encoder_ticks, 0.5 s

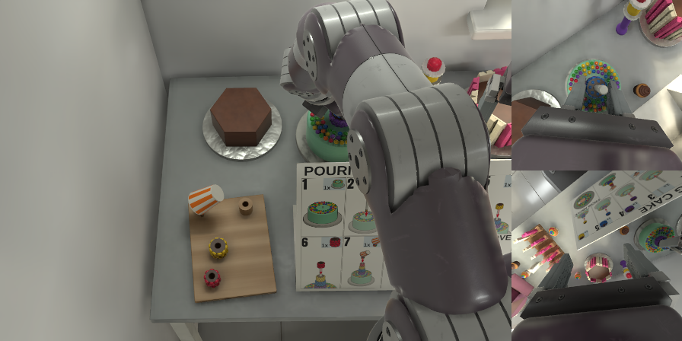R joints -20 15 27 118 0 20 54, 340 -86 306, 0 0 -100, 55 83 0, 94. L joints -2 64 31 57 70 27 58, 570 73 126, 25 -44 -86, -87 -49 0, 40. Torso joints 783. Base. Camera -1 359 1004, 47 -10 -87, -26 -97 -3
1818,2216,2357,3393,2048,2276,2658,94,2023,2779,2402,2700,2845,2360,2707,40,783,0,0,2048

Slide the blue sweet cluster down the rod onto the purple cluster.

1819,2217,2356,3392,2048,2277,2658,94,2023,2785,2403,2694,2849,2359,2703,55,783,0,0,2048
